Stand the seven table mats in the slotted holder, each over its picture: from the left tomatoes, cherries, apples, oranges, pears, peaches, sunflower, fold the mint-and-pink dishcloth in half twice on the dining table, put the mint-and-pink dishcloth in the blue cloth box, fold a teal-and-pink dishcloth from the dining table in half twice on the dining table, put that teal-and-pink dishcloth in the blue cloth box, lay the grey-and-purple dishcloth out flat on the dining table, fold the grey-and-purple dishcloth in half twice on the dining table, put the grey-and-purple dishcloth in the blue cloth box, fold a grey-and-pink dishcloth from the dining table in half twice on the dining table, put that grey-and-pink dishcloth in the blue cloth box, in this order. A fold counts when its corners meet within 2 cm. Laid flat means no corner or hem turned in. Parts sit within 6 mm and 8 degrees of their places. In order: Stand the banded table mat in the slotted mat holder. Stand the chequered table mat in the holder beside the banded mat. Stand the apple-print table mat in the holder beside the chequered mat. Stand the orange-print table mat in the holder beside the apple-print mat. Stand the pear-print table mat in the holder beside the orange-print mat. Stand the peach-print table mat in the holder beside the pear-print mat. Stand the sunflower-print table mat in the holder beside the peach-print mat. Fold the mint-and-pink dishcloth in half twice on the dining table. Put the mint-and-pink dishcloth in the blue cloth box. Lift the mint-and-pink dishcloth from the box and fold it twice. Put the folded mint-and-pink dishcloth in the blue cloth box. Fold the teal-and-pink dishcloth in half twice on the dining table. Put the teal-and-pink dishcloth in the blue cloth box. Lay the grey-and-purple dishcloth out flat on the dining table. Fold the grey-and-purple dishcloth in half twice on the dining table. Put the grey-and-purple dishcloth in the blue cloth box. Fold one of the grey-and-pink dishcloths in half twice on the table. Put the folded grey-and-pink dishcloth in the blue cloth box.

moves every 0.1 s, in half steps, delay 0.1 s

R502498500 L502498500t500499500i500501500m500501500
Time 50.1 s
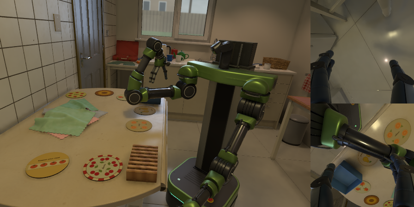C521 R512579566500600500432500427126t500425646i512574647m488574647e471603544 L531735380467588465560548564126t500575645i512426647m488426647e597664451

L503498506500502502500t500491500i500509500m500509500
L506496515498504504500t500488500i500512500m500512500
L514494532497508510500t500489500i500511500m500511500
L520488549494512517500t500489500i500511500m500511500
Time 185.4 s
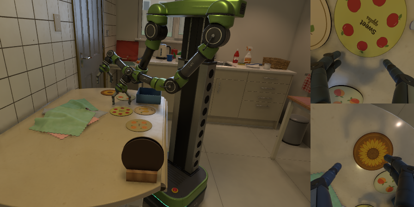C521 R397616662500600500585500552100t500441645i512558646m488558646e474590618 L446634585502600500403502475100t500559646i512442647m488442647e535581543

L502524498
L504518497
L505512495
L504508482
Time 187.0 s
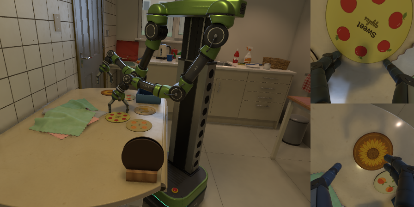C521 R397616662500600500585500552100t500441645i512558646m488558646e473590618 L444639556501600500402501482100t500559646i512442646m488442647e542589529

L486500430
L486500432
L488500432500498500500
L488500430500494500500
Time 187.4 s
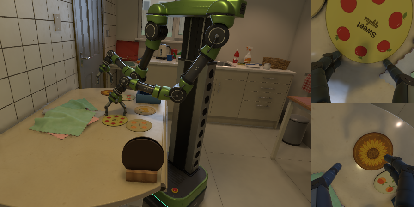C521 R397616662500600500585500552100t500441645i512558646m488558646e473590618 L441639544501600500402501482100t500559646i512442646m488442647e541589525

L489500428500490500500
L489500426500484500500
L489500424500480500500
L489500424500474500500t500501499
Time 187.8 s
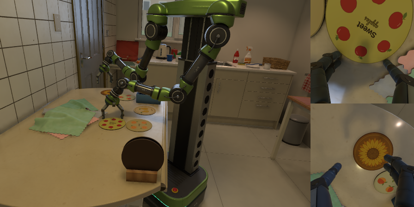C521 R397616662500600500585500552100t500441645i512558646m488558646e473590618 L438639532501600501403501474100t500559646i512442646m488442647e540589522

L491500422498472498500
L491500422498470498500
L491500422500468500500
L493500423500466500500
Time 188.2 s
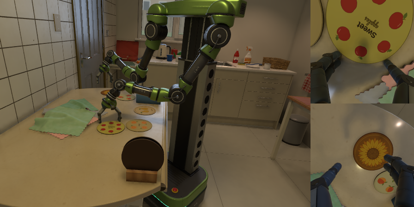C521 R397616662500600500585500552100t500441645i512558646m488558646e473590618 L436639518501600501409501458101t500560645i512442646m488441647e538588518

L495500423500466500500t500499501
L501500422498464500500
L507500424500462500500
L515500427500458500500
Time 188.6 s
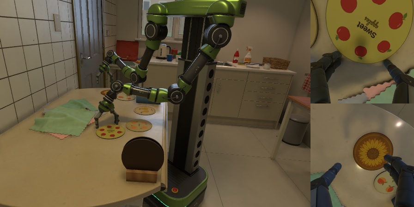C521 R397616662500600500585500552100t500441645i512558646m488558646e473590618 L436639505501600501420501440101t500560645i512441646m488441647e536587515

L523500430500458500500
L528500435500458500500
L532500437500458498500
L533500442500456498500
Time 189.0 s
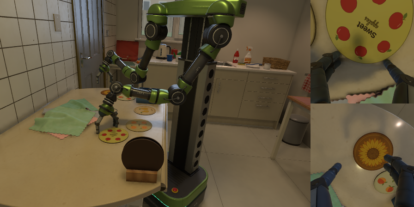C521 R397616662500600500585500552100t500441645i512558646m488558646e473590618 L440639494500600501437501422101t500560645i512441646m488441647e537588512

L533500442500456498500
L537502444500458500500
L543502445500458498500
L552502450500458498500
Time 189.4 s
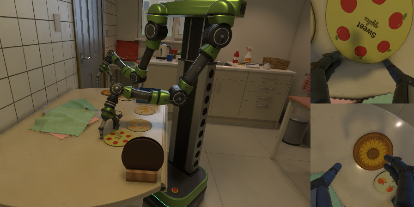C521 R397616662500600500585500552100t500441645i512558646m488558646e473590618 L445639484500600501459501409101t500559645i512441646m488441647e538588510

L560500453500458498500
L567502462500460498500
L573502467500464498500
L574502475500466498500
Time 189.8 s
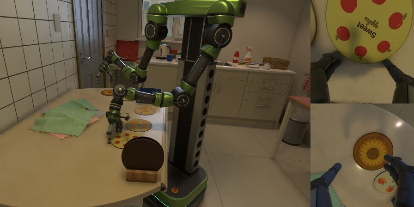C521 R397616662500600500585500552100t500441645i512558646m488558646e473590618 L455639477500600501481501402101t500559645i512442646m488441647e544591508

L571500478500470500500
L558500483502476500500t500499500
L542500489502484500500
L525500495i500500501
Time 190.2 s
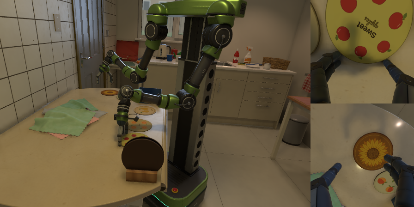C521 R397616662500600500585500552100t500441645i512558646m488558646e473590618 L465639473499600501496501400100t500559645i512441646m488441647e550593508

L512502497500496498500
hold
Li500501500
hold
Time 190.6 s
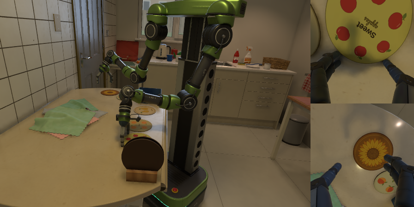C521 R397616662500600500585500552100t500441645i512558646m488558646e473590618 L467639473500600501498501400100t500559645i512441647m488441647e551593508

L504500500
L512500499t500500501
L520500498i500502500
L539502497500498500500
L555502495500496500500i500501500
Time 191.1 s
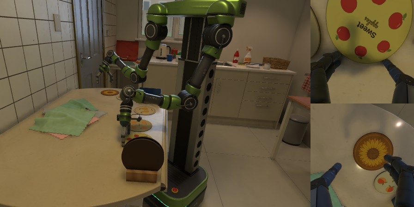C521 R397616662500600500585500552100t500441645i512558646m488558646e473590618 L469639472500600501498501400101t500560646i512442646m488441647e553594508

L567502494502494500500t500499500
L573502493
L575502493502496500500
L573502493500496498500
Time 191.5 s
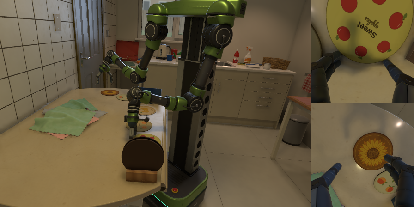C521 R397616662500600500585500552100t500441645i512558646m488558646e473590618 L480639471499600501501501400101t500560646i512442646m488441647e563597510

L565502494500496498500t500499500
L555502495
L547502496502498500500i500500501
L540502499
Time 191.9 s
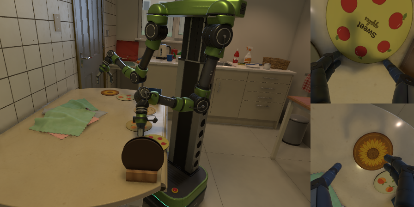C521 R397616662500600500585500552100t500441645i512558646m488558646e473590618 L490639470500600501503501400101t500559646i512442646m488441647e571598512

L532502500
L524502501t500499500
L516502500i500501500
hold
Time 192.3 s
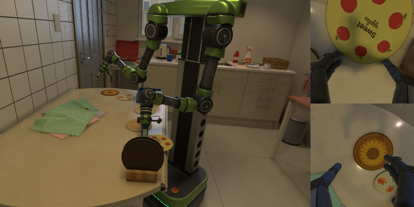C521 R397616662500600500585500552100t500441645i512558646m488558646e473590618 L494639470500600501504501400101t500559645i512441647m488441647e575598513

hold
hold
L502496500t500495500i500499500m500504500
L502488500t500488500m500512500
L500476500t500488500m500512500
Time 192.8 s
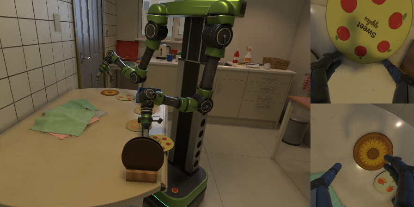C521 R397616661500600500585500552100t500441645i512558646m488558646e473590618 L495638470500600501504501400094t500555645i512441647m488446647e575598513

L500462500t500488500m500512500
L504454500502498502500t500488500m500512500
L510452499505496505500t500488500m500512500
L525454495513490510500t500488500m500512500
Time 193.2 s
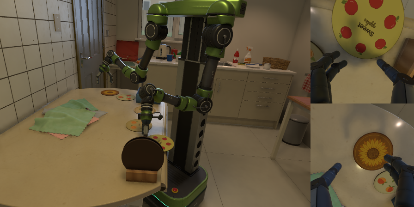C521 R397616662500600500585500552100t500441645i512558646m488558646e473590618 L495631470499600502504502400072t500539646i512440647m488461647e574598512

L538458488522486515500t500488500m500512500
L550466486528482518500t500499500i500501500m500501500
L554474484530480520500t500488497i500514501m500509498
L556480485530480520500t500496500i500502500m500504500
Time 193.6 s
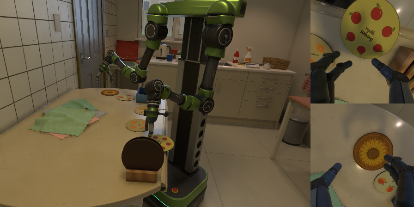C521 R397616661500600500585500552100t500441645i512558646m488558646e473590618 L503625468487597518514520403051t500527644i512447648m488471646e578598513

L558482485530480522500i500508499
L558482487530480522500i500509499m500502501
L558482487530480522500
L556482487530480522500i500512500
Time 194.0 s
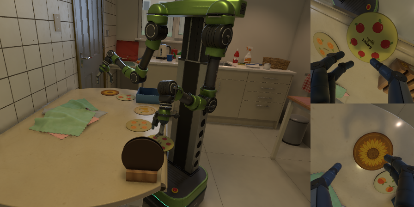C521 R397616662500600500585500552100t500441645i512558646m488558646e473590618 L511622466473591531521537409045t500527646i512454647m488474647e583598516

L556484487530480522500i500512500m500501500
L556486487530480520500i500512500
L556488487530480520500i500512500
L554492486530480520500t500494499i500503500m500504499
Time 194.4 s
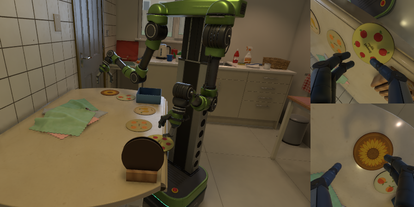C521 R397616662500600500585500552100t500441645i512558646m488558646e473590618 L520619464458580542525555421038t500527646i512468647m488475647e584598519

L552496488530480522500t500482494i500510497m500513496
L548500490530480522500t500501500i500505500m500499500
L545504491530480522500t500506501m500496501
L543510491530480520500
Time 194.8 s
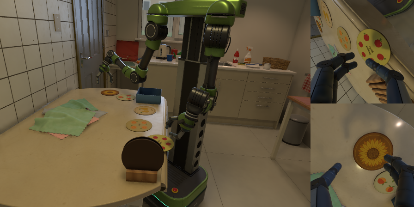C521 R397616662500600500585500552100t500441645i512558646m488558646e473590618 L527619462443565549526572435029t500522644i512474646m488478646e584598522

L541514491530480520500t500504501
L539520493530480520500
L537524494530480522500
L535530496530480522500
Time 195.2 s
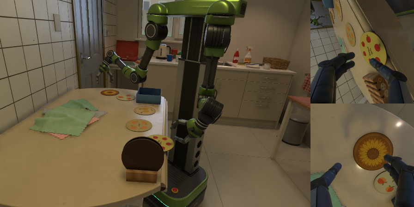C521 R397616662500600500585500552100t500441645i512558646m488558646e473590618 L534621461430548552523585452034t500526645i512475647m488475646e582598523

L533534496530480522500
L529538495530480522500
L527540495530480520500
L527540497530480520500
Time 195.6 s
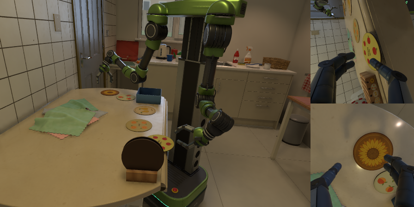C521 R397616662500600500585500552100t500441645i512558646m488558646e473590618 L538627460418529550516594471034t500526645i512475647m488475646e581598523

L527542497530480520500
L524546499530480522500
L518550500528480520500
L510552503524482517500
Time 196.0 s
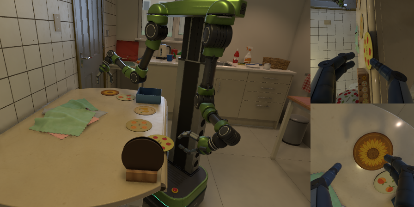C521 R397616662500600500585500552100t500441645i512558646m488558646e473590618 L542635460410508542505600492034t500526645i512475647m488475646e580598522

L502550504519486512500
L498540504513490508500
L496528503507494505500
L498516502
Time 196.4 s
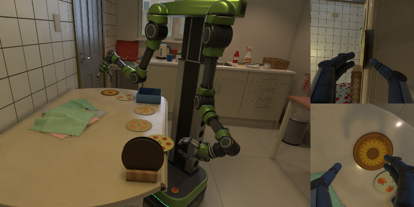C521 R397616662500600500585500552100t500441645i512558646m488558646e473590618 L541642460407500537500600500034t500526645i512475647m488475646e580598521

hold
hold
hold
L496500503
L487500505
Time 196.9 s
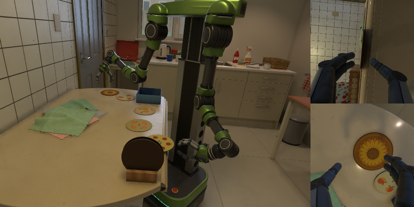C521 R397616662500600500585500552100t500441645i512558646m488558646e473590618 L541642460407500537500600500034t500526645i512475647m488475646e580598521

L479498509
L471498511
L466498514
L466498514
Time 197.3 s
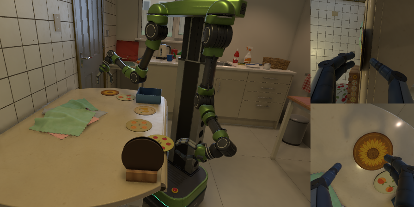C521 R397616662500600500585500552100t500441645i512558646m488558646e473590618 L536642462407500537500600500034t500526645i512475647m488475646e580598523

L472500513
L479498509
L487500505
hold
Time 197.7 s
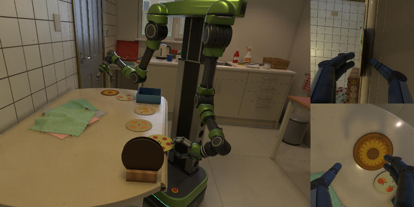C521 R397616662500600500585500552100t500441645i512558646m488558646e473590618 L532642464407500537500600500034t500526645i512475647m488475646e581598525

L500500502
hold
hold
Lt500496500i500504500m500504500
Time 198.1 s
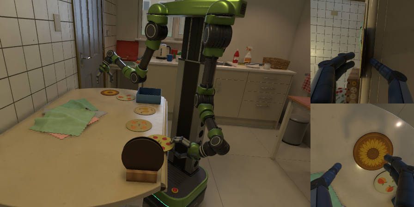C521 R397616662500600500585500552100t500441645i512558646m488558646e473590618 L531642464407500537500600500034t500526645i512475647m488475646e581598526

Lt500495500i500505500m500505500
Lt500495500i500505500
Lt500495500i500505500m500505500
Lt500495500i500505500m500505500
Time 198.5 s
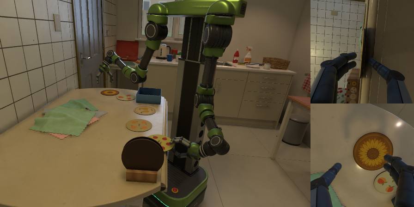C521 R397616662500600500585500552100t500441645i512558646m488558646e473590618 L531642464407500537500600500022t500520645i512481647m488481647e581598526

Lt500495500i500505500m500505500
Lt500495500i500505500m500505500
Lt500495500i500505500m500505500
Lt500495500i500505500m500505500
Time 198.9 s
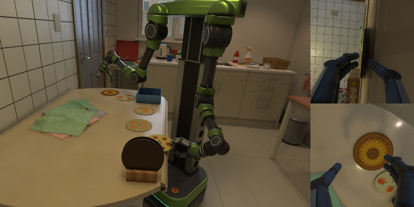C521 R397616662500600500585500552100t500441645i512558646m488558646e473590618 L531642464407500537500600500011t500515645i512486647m488486647e581598526

Lt500495500i500505500m500505500
Lt500495500i500505500m500505500
Lt500495500i500505500m500505500
Lt500499500i500506500m500505500
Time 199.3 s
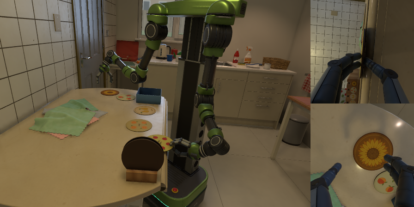C521 R397616662500600500585500552100t500441645i512558646m488558646e473590618 L531642464407500537500600500002t500510646i512491647m488491647e581598526

Lt500494497i500505498m500505498
Lt500482490i500513493m500513493
Lt500472482i500521488m500521488
Lt500470481i500523487m500523487
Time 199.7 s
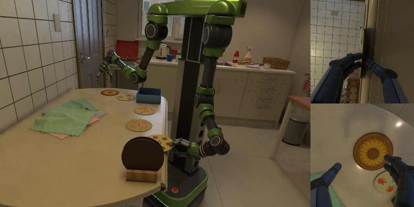C521 R397616662500600500585500552100t500441645i512558646m488558646e473590618 L531642464407500537500600500000t500508644i512492646m488493646e581598526

hold
Lt500472482i500523487
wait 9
L502494498
L502488498500502500500
L502476498498502500500
L502464500496502498500
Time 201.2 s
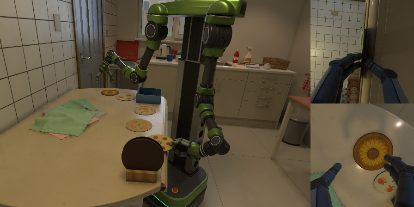C521 R397616662500600500585500552100t500441645i512558646m488558646e473590618 L531641464407500537500600500000t500508644i512493646m488493646e581598526

L502452500494504497500
L500442498492504497500
L499436494488506497500
L495434487482510496500
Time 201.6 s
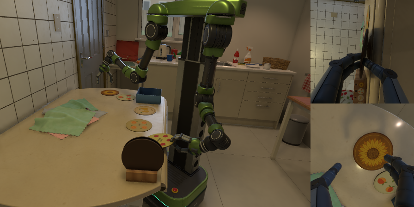C521 R397616662500600500585500552100t500441645i512558646m488558646e473590618 L531633464408503539502600496000t500507644i512492646m488492646e581598528

L492432483475514493500t500474484m500524487
L491430477469516492500
L489432474467518490500
L487436474465518490500
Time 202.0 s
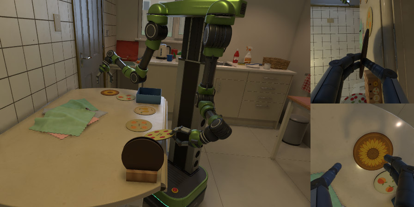C521 R397616662500600500585500552100t500441645i512558646m488558646e473590618 L530621461412514545506598480000t500507644i512492646m488492646e581598525

L485440474465518490500
L485440474465518490500
L485442472465518490500
L485444472465518490500
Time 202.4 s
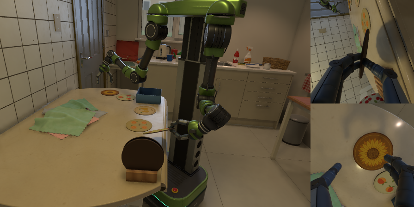C521 R397616662500600500585500552100t500441645i512558646m488558646e473590618 L527611457418530549509591460000t500507644i512492646m488492646e581598519

L484446470465518490500
L482448468465518490500
L480452463465518490500
L481456461465518490500
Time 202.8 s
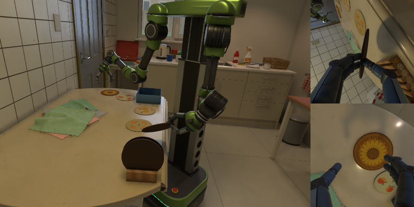C521 R397616662500600500585500552100t500441645i512558646m488558646e473590618 L524602452426546550510580440000t500507644i512492646m488492646e580598510

L479460459465518490500
L477462457465518490500
L474466452463518489500
L472470448463518489500i500524486m500524485
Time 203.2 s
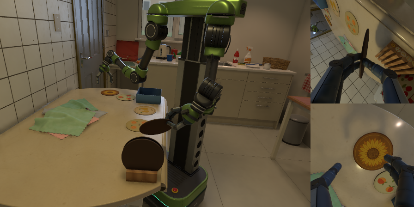C521 R397616661500600500585500552100t500441645i512558646m488558646e473590618 L520596444435561546507565424000t500507644i512492646m488492646e576597500

L471474444463518489500
L469478440465518488500
L469482438465518488500
L467484438463518489500
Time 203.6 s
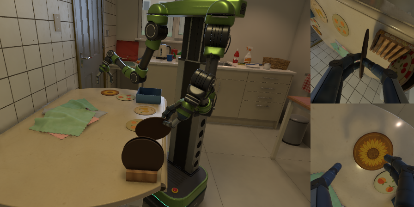C521 R397616661500600500585500552100t500441645i512558646m488558646e473590618 L515592434445574538501547412000t500507644i512492646m488492646e571595491

L467484438463518489500
L467484438463516489500
L469484442467516490500
L474486448471514492500
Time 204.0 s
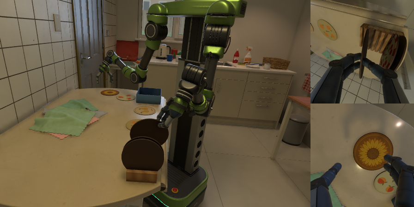C521 R397616662500600500585500552100t500441645i512558646m488558646e473590618 L508590422455586525493525403000t500507644i512492646m488492646e565592484

L481490461479510493500
L489494474484506496500
hold
L501498494
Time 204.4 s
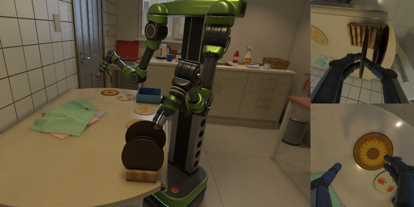C521 R397616661500600500585500552100t500441645i512558646m488558646e473590618 L505589417459589519489515402000t500507644i512492646m488492646e563591482

L502498498498500500500t500475485m500525486
hold
hold
L502504500
